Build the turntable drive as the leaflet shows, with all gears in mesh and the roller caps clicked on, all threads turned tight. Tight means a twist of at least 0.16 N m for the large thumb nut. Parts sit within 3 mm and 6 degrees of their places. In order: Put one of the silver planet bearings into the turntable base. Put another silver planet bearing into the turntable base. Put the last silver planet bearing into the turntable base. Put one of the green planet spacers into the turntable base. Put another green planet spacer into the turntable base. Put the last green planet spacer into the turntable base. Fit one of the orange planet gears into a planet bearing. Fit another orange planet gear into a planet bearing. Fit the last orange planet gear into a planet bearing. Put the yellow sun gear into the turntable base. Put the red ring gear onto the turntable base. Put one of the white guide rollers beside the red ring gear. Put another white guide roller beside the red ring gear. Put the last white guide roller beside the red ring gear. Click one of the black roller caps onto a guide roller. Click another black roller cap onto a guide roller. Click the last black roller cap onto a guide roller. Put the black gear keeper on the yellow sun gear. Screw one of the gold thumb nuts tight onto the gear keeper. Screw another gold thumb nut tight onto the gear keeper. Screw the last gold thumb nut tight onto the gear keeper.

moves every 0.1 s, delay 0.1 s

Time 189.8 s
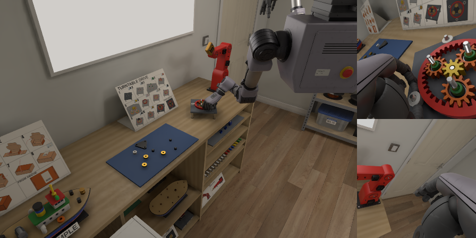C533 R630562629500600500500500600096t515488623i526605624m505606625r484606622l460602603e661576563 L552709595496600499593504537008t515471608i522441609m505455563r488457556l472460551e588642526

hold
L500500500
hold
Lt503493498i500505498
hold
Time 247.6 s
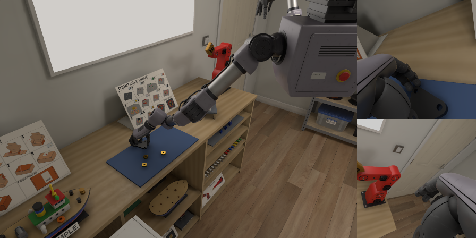C533 R622562622500600500500500600096t515488623i526605624m505606625r484606622l460602603e653576555 L445718518499600500600501507063t514494624i524417626m505416625r489460566l473462560e515628464

Lt501495500i500500499m500502499
Lt501489500i500503499m500503499r500500498l500500498
Lt501483500i500505500m500505499r500500497
Lr500500497l500500497
L500499499t501482499i500506500m500507499r500500497
L499490499i500506499r500500497l500500498
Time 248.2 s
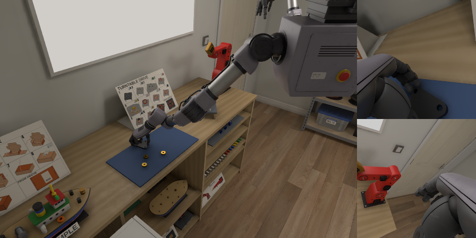C533 R622562622500600500500500600096t515488623i526605624m505606625r484606622l460602603e653576555 L445718518499600500600501507060t514493624i524418626m505418625r489460563l473462558e515628464

L501480501i500507499r500500497l500500498
L507472509500503500500t501485499m500508499r500500497l500500498
L518471518500506500500
L530477529500510500500r500499497l500499498
L539485537499513499500
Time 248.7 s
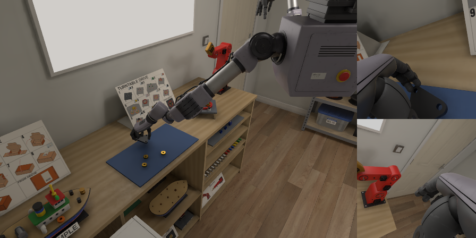C533 R622562622500600500500500600096t515488623i526605624m505606625r484606622l460602603e653576555 L448707522498600500600502503059t514492624i524418625m505418625r489460559l473462555e509620458

L544489543499515499500
L544489545500516499500r500499499l500499498
L544489544500516499500
L543489543500515499500
L544489544500515499500
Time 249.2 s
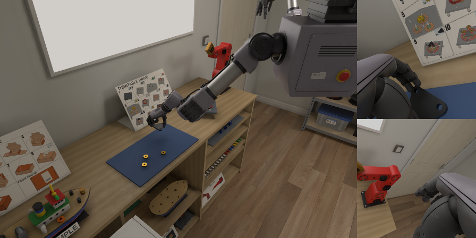C533 R622562622500600500500500600096t515488623i526605624m505606625r484606622l460602603e653576555 L471700543499600499597501476059t514492624i524418625m505418625r488458556l472461552e514627461

L543490542500515500500
L543489543500515500500
L544489544500515499500
L543490543500515499500
L544491543500516500500
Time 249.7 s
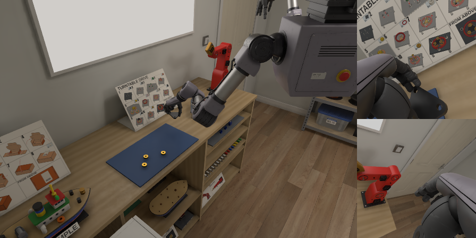C533 R622562622500600500500500600096t515488623i526605624m505606625r484606622l460602603e653576555 L494694567499600499587500450059t514492624i524418625m505418625r488458556l472461551e530641473

L544493544500516500500
L543495543500515499500
L544496543500515499500
L545497544500515500500
L544498544500515500500
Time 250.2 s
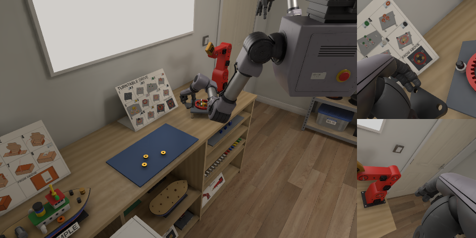C533 R622562622500600500500500600096t515488623i526605624m505606625r484606622l460602603e653576555 L518690590500600499569499427059t514492624i524418625m505418625r488458556l472461551e550648492

L543499543500515499500
L539501539500514499500
L534503533500512500500
L522510522501508500500
L510515510501504499500
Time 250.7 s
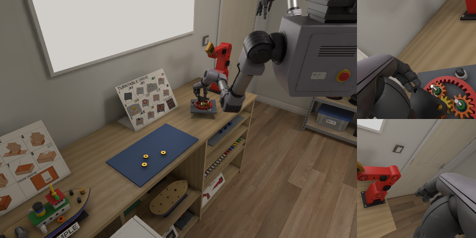C533 R622562622500600500500500600096t515488623i526605624m505606625r484606622l460602603e653576555 L540691611500600498547499412059t514492624i524418625m505418625r488458556l472461551e567646511

L503511502
L501504501500500500500
L500501500
hold
hold
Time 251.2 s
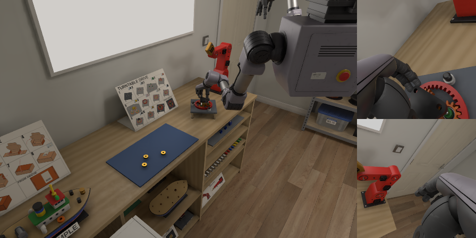C533 R622562622500600500500500600096t515488623i526605624m505606625r484606622l460602603e653576555 L543695614500600498544499410059t514492624i524418625m505418625r488458556l472461551e569645513

L500500499501500501500
L500501499501499501500
L501503499
L500503500
L500503500
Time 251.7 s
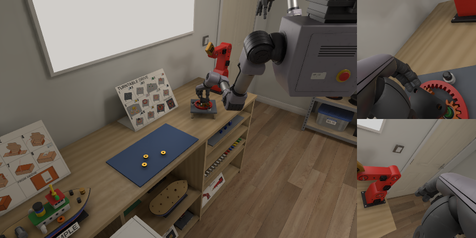C533 R622562622500600500500500600096t515488623i526605624m505606625r484606622l460602603e653576555 L543696614499600499545500411059t514492624i524418625m505418625r488458556l472461551e569645512

L500503500
L500504500
L500505500
L500505500
L500505500
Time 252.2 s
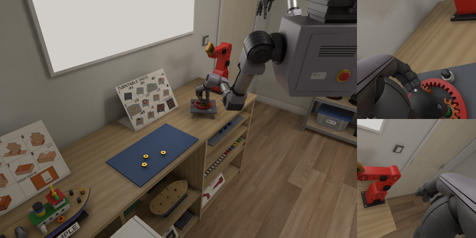C533 R622562622500600500500500600096t515488623i526605624m505606625r484606622l460602603e653576555 L543698614499600499545500411059t514492624i524418625m505418625r488458556l472461551e569645512

L500506500
L500506500
L500504500
L500503500
hold
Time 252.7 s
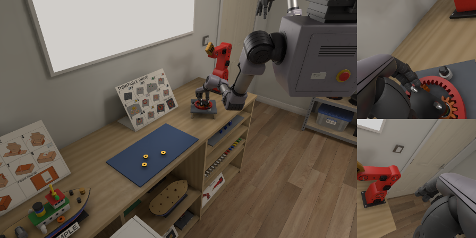C533 R622562622500600500500500600096t515488623i526605624m505606625r484606622l460602603e653576555 L543700614499600499545500411059t514492624i524418625m505418625r488458556l472461551e569645513

hold
hold
Lt501490499i500505500m500505499r500499500
Lt500498500i500501500m500501500r500499500
Lt500501500i500499500m500499500r500501500
Lr500501500
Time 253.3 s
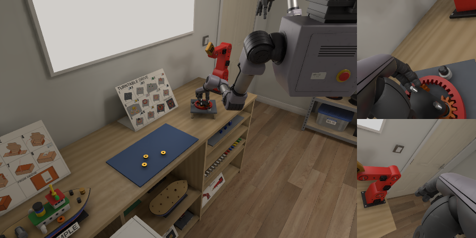C533 R622562622500600500500500600096t515488623i526605624m505606625r484606622l460602603e653576555 L543701614499600499545500411060t514492624i524417625m505418625r488457556l472461551e569645513

Li500499500m500499500
Lt500501500i500499500m500499500
Lt500503500i500496500m500496500
Lt500504500i500496500m500495500
Lt500503500i500496500r500500502l500501502
Lt501500500r500501505l500501504
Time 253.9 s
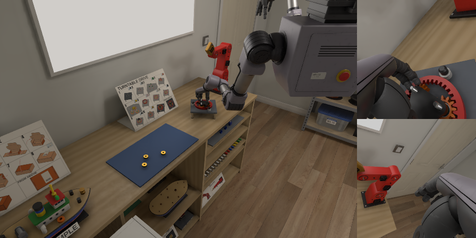C533 R622562622500600500500500600096t515488623i526605624m505606625r484606622l460602603e653576555 L543701614499600499545500411068t514496624i524413625m505413625r488458556l472461551e569645513

L500496500m500499500r500502506l500501505
L500485500r500501506l500501505
L500476500r500500505l500501504
L500476500t500499500r500500503
L500481500500500499500
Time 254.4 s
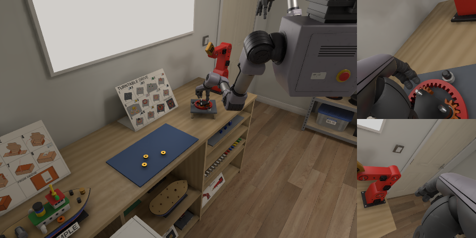C533 R622562622500600500500500600096t515488623i526605624m505606625r484606622l460602603e653576555 L543695614499600500545500411071t515496624i524411625m505411625r489460564l473462558e569646512

L500490500r500500501
hold
L500500500
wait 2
Lt500502501i500496501m500508498
Lt500508501i501491501m500529486
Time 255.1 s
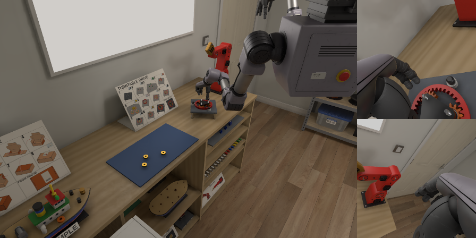C533 R622562622500600500500500600096t515488623i526605624m505606625r484606622l460602603e653576555 L543690614500600500545500411070t515496624i524411625m505411625r489460566l473463559e569645512

Lt500513500i501487500m500540468
Lt500513498i501489499m500534457
Lm500517465
Lm500505481
Lm500501493
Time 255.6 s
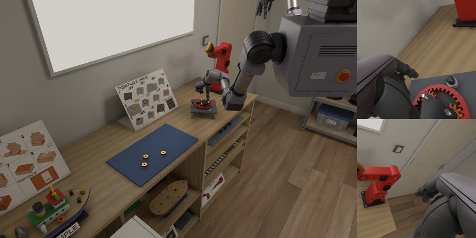C533 R622562622500600500500500600096t515488623i526605624m505606625r484606622l460602603e653576555 L543690614500600500545500411070t515511624i526396625m505456581r489460566l473463559e569645512

hold
L499500498t501498501i500502501
L495499491500498500500t500495501i499506500
L489499481500495500500t500491501i499509500
L481500466500491500500t500489501i499509500
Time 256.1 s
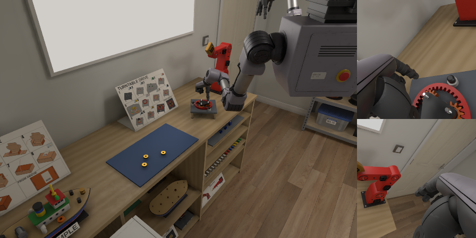C533 R622562622500600500500500600096t515488623i526605624m505606625r484606622l460602603e653576555 L543690612500600500546500411067t515510624i525400626m505457574r489460566l473463559e568646511

L474501453500487500500t500489501i499509500
L470501446500485500500t500493499i499510500
L469501444500485500500t500496499i499511500
L468503443500485500500t500494499i499511500
L468505442500484500500t500492500i499511500
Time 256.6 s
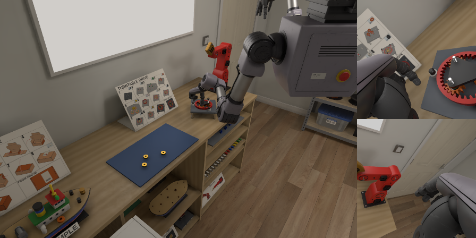C533 R622562622500600500500500600096t515488623i526605624m505606625r484606622l460602603e653576555 L529690588500600500565500424045t515496625i524416626m505457574r489460566l473463559e558651489

L468507443500484500500t500490500i500505500
L469510444499485500500t500490500i500505500
L468512443499485500500t500491500
L468513443500484500500t500502500i500503500
L468514443500484500500t500497499i499507498m500500499r500500499
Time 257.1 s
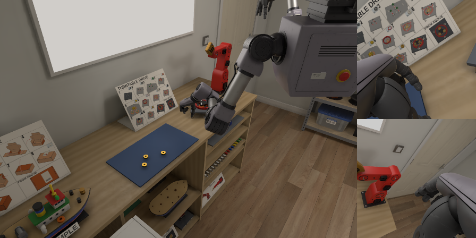C533 R622562622500600500500500600096t515488623i526605624m505606625r484606622l460602603e653576555 L512694558500600500584500446026t515483625i523427626m505457574r489460566l473463559e539644462

L469514445499485500500t500499500i500501500m500499500r500501500
L468514443499485500500t500495500i500499500
L468514444500484500500t500496500i500501500m500500499r500500499
L469514444500484500500t500498500i500498500m500501500r500499500
L469514444500485500500t500499500i500499500
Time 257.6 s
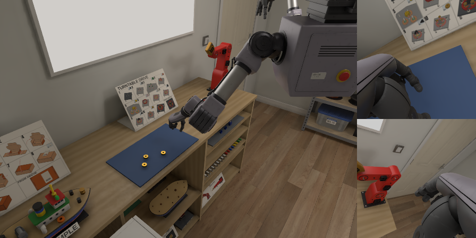C533 R622562622500600500500500600096t515488623i526605624m505606625r484606622l460602603e653576555 L494702527500600500596501472022t515480624i523430625m505456574r489460566l473463559e521625443

L470513446500485500500m500500501r500500501
L473512452500486500500
L479509463500490500500
L486506475499494500500
L494503489499497500500
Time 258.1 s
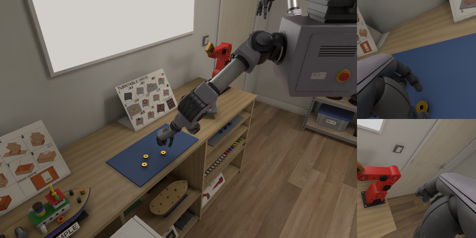C533 R622562622500600500500500600096t515488623i526605624m505606625r484606622l460602603e653576555 L479708501500600501600500497021t515479624i523429625m505457575r489460566l473463559e511609436

hold
L500500500
L500500500500500500500
hold
L500502500
L500507500
L501513501
